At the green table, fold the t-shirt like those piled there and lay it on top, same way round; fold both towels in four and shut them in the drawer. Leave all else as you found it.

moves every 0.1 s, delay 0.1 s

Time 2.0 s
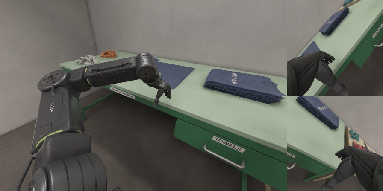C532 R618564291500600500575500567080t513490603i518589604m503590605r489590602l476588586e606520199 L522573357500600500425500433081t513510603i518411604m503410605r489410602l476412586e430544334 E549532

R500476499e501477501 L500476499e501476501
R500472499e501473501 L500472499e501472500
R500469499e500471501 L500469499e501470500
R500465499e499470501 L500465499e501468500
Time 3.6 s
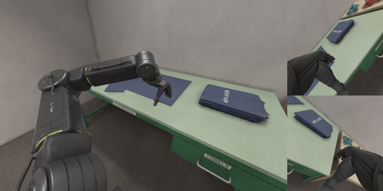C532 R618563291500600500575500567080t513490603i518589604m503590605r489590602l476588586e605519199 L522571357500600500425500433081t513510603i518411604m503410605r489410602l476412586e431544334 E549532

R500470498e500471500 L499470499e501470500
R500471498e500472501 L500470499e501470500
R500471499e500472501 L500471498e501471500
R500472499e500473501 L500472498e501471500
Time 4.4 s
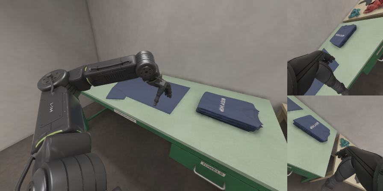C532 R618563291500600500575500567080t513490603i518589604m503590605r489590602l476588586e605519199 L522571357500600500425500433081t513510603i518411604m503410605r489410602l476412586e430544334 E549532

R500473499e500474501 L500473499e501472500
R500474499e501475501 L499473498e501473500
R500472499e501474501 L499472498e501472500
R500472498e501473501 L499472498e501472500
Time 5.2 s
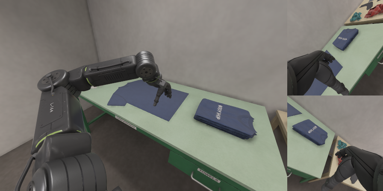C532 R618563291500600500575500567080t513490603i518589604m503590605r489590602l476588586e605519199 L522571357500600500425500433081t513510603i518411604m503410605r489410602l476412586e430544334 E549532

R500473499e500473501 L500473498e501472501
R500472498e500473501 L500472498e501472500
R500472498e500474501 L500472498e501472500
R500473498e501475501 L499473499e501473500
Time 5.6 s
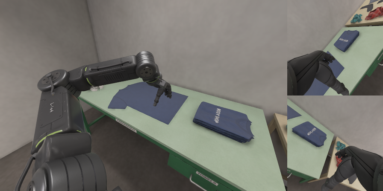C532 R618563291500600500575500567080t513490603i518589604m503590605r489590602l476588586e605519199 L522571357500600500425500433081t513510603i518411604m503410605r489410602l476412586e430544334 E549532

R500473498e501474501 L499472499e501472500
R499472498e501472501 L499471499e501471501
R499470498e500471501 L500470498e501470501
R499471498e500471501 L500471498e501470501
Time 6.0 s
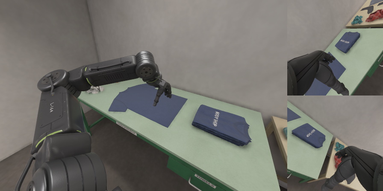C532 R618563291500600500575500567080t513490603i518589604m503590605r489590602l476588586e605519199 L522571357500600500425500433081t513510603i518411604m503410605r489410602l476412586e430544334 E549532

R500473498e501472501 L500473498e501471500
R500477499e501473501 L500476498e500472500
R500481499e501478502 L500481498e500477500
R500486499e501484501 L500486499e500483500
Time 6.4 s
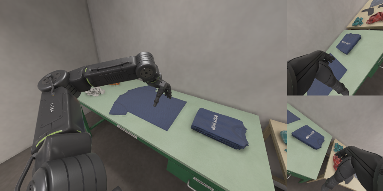C532 R618564291500600500575500567080t513490603i518589604m503590605r489590602l476588586e606520199 L522572357500600500425500433081t513510603i518411604m503410605r489410602l476412586e430544334 E549532

R500490498 L499490499
hold
hold
hold
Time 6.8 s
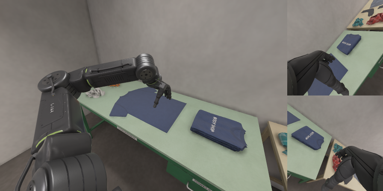C532 R618565291500600500575500567080t513490603i518589604m503590605r489590602l476588586e606520199 L522573357500600500425500433081t513510603i518411604m503410605r489410602l476412586e430545334 E549532

L500498498
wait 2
E495502
E474509
E442519
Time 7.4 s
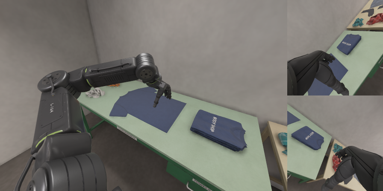C532 R618565291500600500574500567080t513490603i518589604m503590605r489590602l476588586e606520199 L521573357500600500426500433081t513510603i518411604m503410605r489410602l476412586e430544334 E548532

E411530
E393536
E396535
E418527
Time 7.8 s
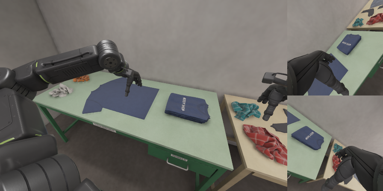C538 R593562325500600500551500586080t513490603i518589604m503590605r489590602l476588586e609517233 L481570358500600500449500414081t513510603i518411604m503410605r489410602l476412586e401542308 E531538

hold
hold
hold
hold
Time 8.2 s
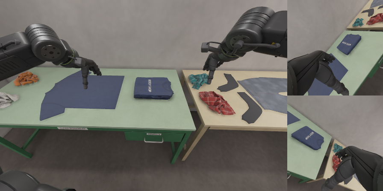C543 R563560347500600500525500597080t513490603i518589604m503590605r489590602l476588586e604515264 L446568348500600500475500403081t513510603i518411604m503410605r489410602l476412586e383540278 E515543

hold
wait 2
B500501500
B502505501
B505511503
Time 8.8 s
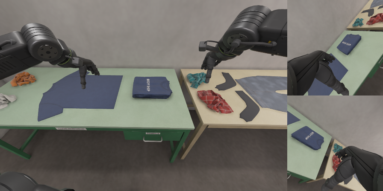C543 R562560347500600500524500597080t513490603i518589604m503590605r489590602l476588586e603515264 L445568348500600500476500403081t513510603i518411604m503410605r489410602l476412586e382540277 E514543

B509518505
B512524506
B514531507
B516537509
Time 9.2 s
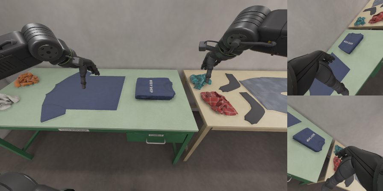C543 R561560348500600500524500597080t513490603i518589604m503590605r489590602l476588586e602515266 L445568348500600500476500403081t513510603i518411604m503410605r489410602l476412586e381540278 E514543

B519542510
B522546511
B524551512
R499500500 B525555514
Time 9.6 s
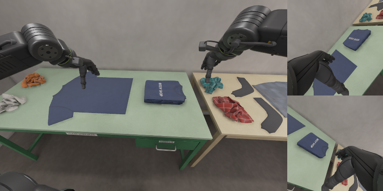C543 R562560348500600500524500597080t513490603i518589604m503590605r489590602l476588586e603515265 L445568348500600500476500403081t513510603i518411604m503410605r489410602l476412586e382540278 E514543

B526559515
B527562515
B529564515
B529564516
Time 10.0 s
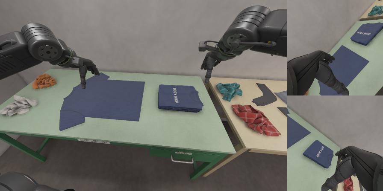C543 R561560347500600500524500597080t513490603i518589604m503590605r489590602l476588586e603515264 L445568348500600500476500403081t513510603i518411604m503410605r489410602l476412586e382540277 E514543

B530565516
B530565516
B529565515
B528563515
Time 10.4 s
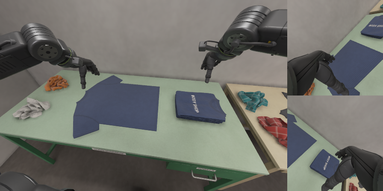C543 R561560347500600500524500597080t513490603i518589604m503590605r489590602l476588586e603515264 L445568348500600500476500403081t513510603i518411604m503410605r489410602l476412586e382540277 E514543

B528561515
B527558515
L502499498 B525555513
B523551512
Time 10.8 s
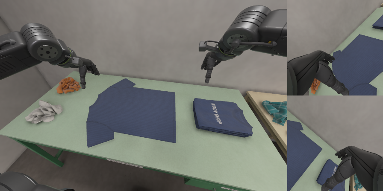C543 R562560347500600500524500597080t513490603i518589604m503590605r489590602l476588586e604515264 L445568348500600500476500403081t513510603i518411604m503410605r489410602l476412586e383540277 E514543

B521547511
B519541510
B516536509
B513530508
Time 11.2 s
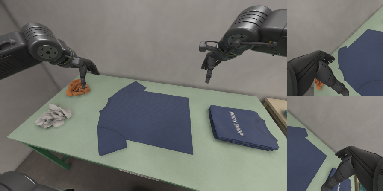C543 R562560347500600500524500597080t513490603i518589604m503590605r489590602l476588586e604515264 L445569347500600500476500403081t513510603i518411604m503410605r489410602l476412586e383540277 E514543

B511524506
B508517504
B505511502
hold
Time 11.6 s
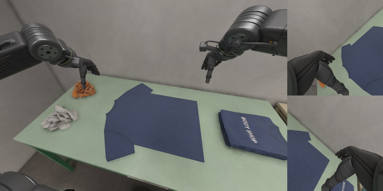C543 R562560347500600500524500597080t513490603i518589604m503590605r489590602l476588586e605515264 L445568347500600500476500403081t513510603i518411604m503410605r489410602l476412586e383540277 E514543

hold
hold
E496507
E487526
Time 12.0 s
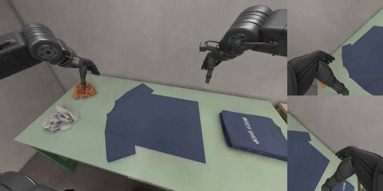C543 R562560347500600500524500597080t513490603i518589604m503590605r489590602l476588586e604515264 L445568348500600500476500403081t513510603i518411604m503410605r489410602l476412586e382540277 E514543

E478544
E476548
hold
hold
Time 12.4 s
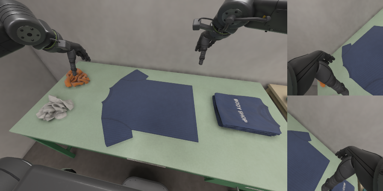C551 R553557353500600500517500598080t513490603i518589604m503590605r489590602l476588586e601512273 L437566345500600500483500402081t513510603i518411604m503410605r489410602l476412586e379537270 E510551

hold
hold
hold
hold
hold
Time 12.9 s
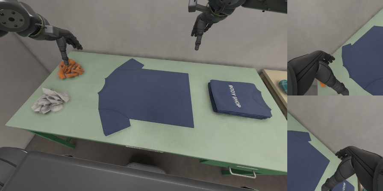C554 R549556356500600500514500599080t513490603i518589604m503590605r489590602l476588586e599511277 L433564344500600500486500401081t513510603i518411604m503410605r489410602l476412586e378536268 E509554

R501500498 L501500498
R501504498e499506501 L501504498e501504501
R501512498e499513501 L501511498e501511501
R501521499e499522501 L501520499e501520501
R501529499e500528502 L501528499e500527501
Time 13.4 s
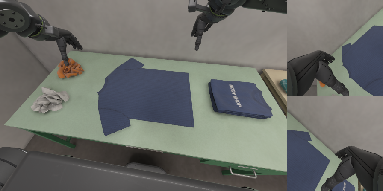C554 R549556356500600500514500599080t513490603i518589604m503590605r489590602l476588586e599511277 L433565344500600500486500401081t513510603i518411604m503410605r489410602l476412586e378535268 E509554

R501534499e500531502 L501534499e500530501
R501533499e500531502 L501533499e500530501
R501530498e500530501 L500530499e500529501
R501529498e500530501 L500529498e500528501
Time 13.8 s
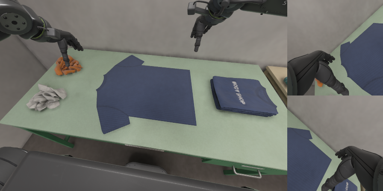C554 R549558356500600500514500599080t513490603i518589604m503590605r489590602l476588586e600511277 L433566344500600500486500401081t513510603i518411604m503410605r489410602l476412586e378536268 E509554

R500528498e499529501 L500527498e500527501
R500528499e499529501 L501527498e501527501
R500528499e499529501 L501527499e501527501
R501527499e499529501 L501527499e501527501
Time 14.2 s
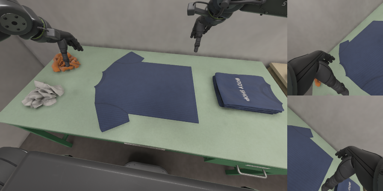C554 R549558356500600500514500599080t513490603i518589604m503590605r489590602l476588586e600511278 L433566344500600500486500401081t513510603i518411604m503410605r489410602l476412586e378536268 E509554

R501525499e499529501 L501525499e501527501
R501519498e499526500 L501520499e501524502
R501512498
hold
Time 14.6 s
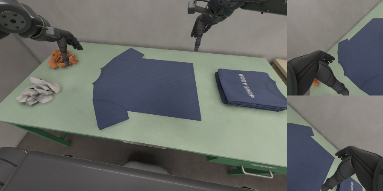C554 R549557356500600500514500599080t513490603i518589604m503590605r489590602l476588586e599511277 L433565344500600500486500401081t513510603i518411604m503410605r489410602l476412586e378535268 E509554

hold
hold
hold
R500501499
R496503497499500503500
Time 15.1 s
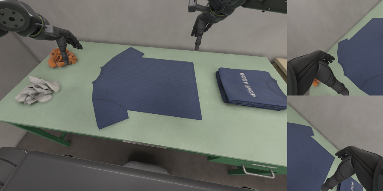C554 R549556356500600500514500599080t513490603i518589604m503590605r489590602l476588586e599512277 L433564344500600500486500401081t513510603i518411604m503410605r489410602l476412586e378536268 E509554

R490507495496500509500
R481512491493500517500e503509503
R471516487490500525500e505512503
R461517482487501534500e508517504
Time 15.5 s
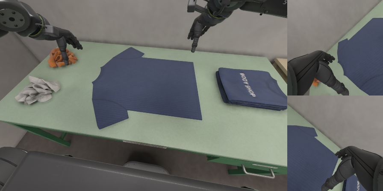C554 R545559354490599495514506599080t513490603i518589604m503590605r489590602l476588586e600513278 L433564344500600500486500401081t513510603i518411604m503410605r489410602l476412586e378536268 E509554

R453515478483503542500e510521504
R447509476479507550500e512526505
R444499477475511557500e514530504
R447486480470516564500e515534503
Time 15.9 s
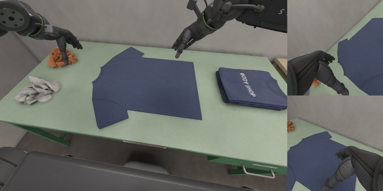C554 R529563347448583479510530595080t513490603i518589604m503590605r489590602l476588586e603518279 L433564344500600500486500401081t513510603i518411604m503410605r489410602l476412586e378536268 E509554

R455474488466522569500e517539501
R469464500460528572500e517540499
R488460514455534573500e518543496
R510464530449539574500e518543493
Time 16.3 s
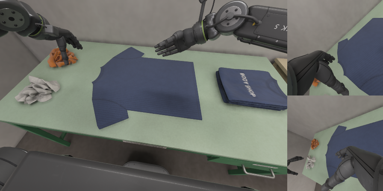C554 R513553344404517478494565576080t513490603i518589604m503590605r489590602l476588586e607529279 L433564344500600500486500401081t513510603i518411604m503410605r489410602l476412586e378536268 E509554

R533476543443544572500e518544490
R555497552438548570500e518546487
R572525553432551566500
R583555546428551562500e516543481
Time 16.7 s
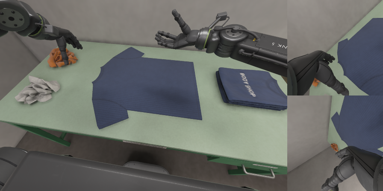C554 R522544359422448535461584538080t513490603i518589604m503590605r489590602l476588586e613542277 L433564344500600500486500401081t513510603i518411604m503410605r489410602l476412586e378536268 E509554

R586583531425551557500e516540477
R583605510423549552500e514538476
R575616486421546548500e514532473
R565619463422543545500e513527472
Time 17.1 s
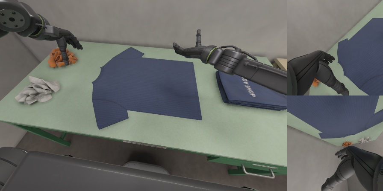C554 R550569371488476596424564506080t513490603i518589604m503590605r489590602l476588586e618554271 L433565344500600500486500401081t513510603i518411604m503410605r489410602l476412586e378536268 E509554

R553610443424540542500e513524469
R541597429429537539500e512519469
R529579421433533535500e511515469
R518562420439529532500e510510471
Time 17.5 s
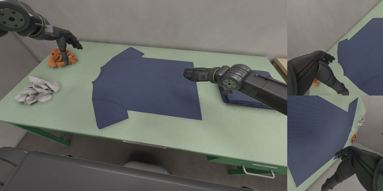C554 R569606355521556580404527506080t513490603i518589604m503590605r489590602l476588586e622562261 L433564344500600500486500401081t513510603i518411604m503410605r489410602l476412586e378536268 E509554

R509545422445524528500e508508474
R503531429452520524500e507505477
R500519439460516521500e505504481
R498511450467512517500e504502485
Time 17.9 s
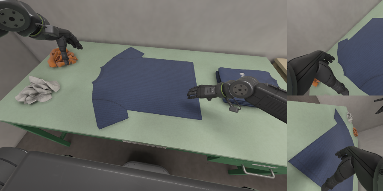C554 R572622330513595529403506522080t513490603i518589604m503590605r489590602l476588586e625565252 L433564345500600500486500401081t513510603i518411604m503410605r489410602l476412586e378536268 E509554

R498505462475509513500e503502488
R498502474483505509500
R499500485490503505500
hold
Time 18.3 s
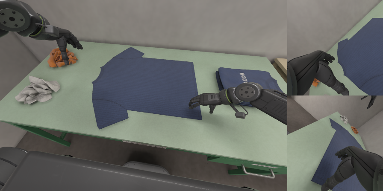C554 R571624318501600503405500531080t513490603i518589604m503590605r489590602l476588586e627565247 L433564345500600500486500401081t513510603i518411604m503410605r489410602l476412586e378536268 E509554

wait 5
R499499499
hold
hold
hold
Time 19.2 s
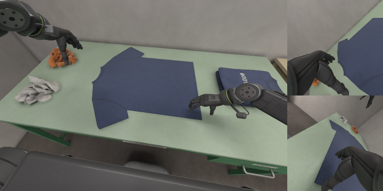C554 R571624316500600500405500531080t513490603i518589604m503590605r489590602l476588586e627565247 L433564345500600500486500401081t513510603i518411604m503410605r489410602l476412586e378536268 E509554

R499501499t500501501i500499501m500498500r500498500l500499501 L502518492500505500500t500499500i500501500m500502500r500502500l500501501
R499502499t500507501i500493501m500493500r500493500l500495503 L505537486500510500500t500493501i500507501m500507500r500507500l500505503
R499503499t500511501i500488501m500488500r500488500l500491504 L507551481500514500500t500489501i500512501m500512500r500512500l500509504
R499504499t500515501i500490500m500488500r500488500l501491504 L508556479500515500500t500485501i500514501m500512500r500512500l501509504
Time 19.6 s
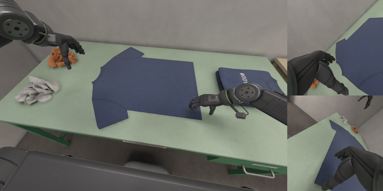C554 R570624316500600500405500531078t513494604i518583606m503585605r490585602l476585587e626566247 L434571342500600500480500402078t513506604i518416605m503415605r490415602l476415587e377539267 E509554

R499504499t500512500m500488500r500488500l501492503 L508555478500516500500t500488500i500511500m500512500r500512500l501508503
R499505500t500505500i500494499m500495500r500495500l500493502 L509554478500516499500t500494500i500502500m500501500r500506500
R499505500t500503500i500496500m500495500r500496500 L509551477500516499500t501482499i500509500m500505500r500504500l500505501
R499505500i500501500m500499500 L509549477500516499500t500498500i500501500m500501500r500502500
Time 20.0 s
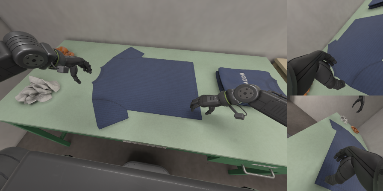C554 R570626317500600500405500531054t513506605i518573605m503573605r490573602l477574592e626566248 L437588336500600500463500407054t513493605i518427606m503425605r490427602l477424591e375548262 E509554

R499505499t500510500i500498500m500498500 L509546477500516500500t501485498i500508499m500506499e497510487
R499505499t500501500i500498500e500499501 L509544477500516500500t499507500i500498500m500502500e498505490
R500505499t500509500i500494500m500496500e500502500 L509541477500516500500i500498500e498503492
R500505499t500496500i500499500m500499500 L509538476500515500500e499503494
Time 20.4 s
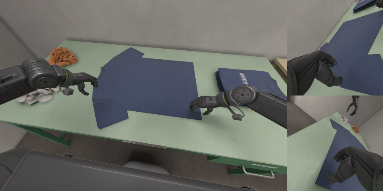C554 R570628317500600500405500531047t513511605i517571605m503571605r490572602l477573592e626567248 L440604330500600500448500415042t513485604i518432605m503430605r490429602l477427592e374553258 E509554

R500505500 L509535476500513500500t500504500e499503496
R499505500 L510532474500510500500e499501496
R499505500m500501500 L511530472500508499500e499501497
R499505499 L512528470500507499500e500501497
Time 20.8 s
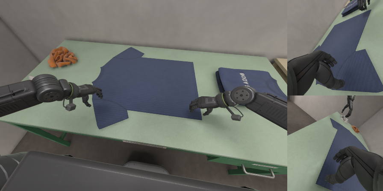C554 R570629317500600500405500531049t513508605i518570605m503570605r490572602l477573592e626568248 L443614322500600500437500423050t512492604i518430605m503429605r490429602l477427592e374553256 E509554

R500505499 L512527469500507500500e499500499
R500506499 L512525469500507500500
R500506500 L511524471500506500500
R500506500 L511523474500506500500
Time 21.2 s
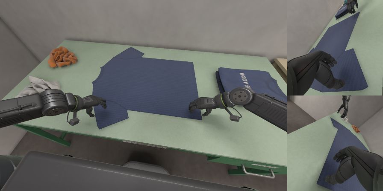C554 R569631317500600500405500531050t513508605i518570605m503570605r490572602l477573592e626568249 L446623313500600500431500428050t512492604i518430605m503429605r490429602l477427592e374553255 E509554

R500506500 L508522480500506500500
R500507499 L506521485500506500500
R500507499 L504520491
R500508499 L502519495500503500500
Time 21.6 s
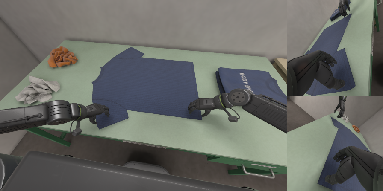C554 R569633317500600500405500531050t513508605i518570605m503570605r490572602l477573592e625569249 L449630307500600500427500432050t512492604i518430605m503429605r490429602l477427592e374554256 E509554

R500508499 L501518497
R500509499 L500516498
L500511498
L500506499
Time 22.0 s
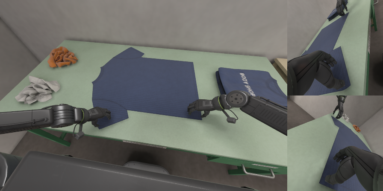C554 R570636317500600500405500531050t513508605i518570605m503570605r490572602l477573592e625570249 L449636306500600500425500434050t512492604i518430605m503429605r490429602l477427592e375554260 E509554

R500501499
hold
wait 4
L499499499
hold
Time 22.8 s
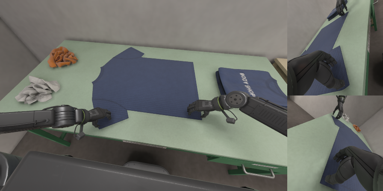C554 R570637317500600500405500531050t513508605i518570605m503570605r490572602l477573592e625571249 L449637306500600500425500434050t512492604i518430605m503429605r490429602l477427592e375555261 E509554

hold
hold
hold
R500504499 L500504500
R500508499 L500508500
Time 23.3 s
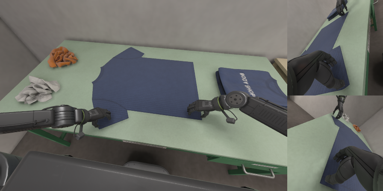C554 R570637317500600500405500531050t513508605i518570605m503570605r490572602l477573592e625571249 L449637306500600500425500434050t512492604i518430605m503429605r490429602l477427592e375555261 E509554

R500510499 L500510500
R500510499 L500510500
R500508499 L500508499e502503504
R500506499 L500506499e501503502
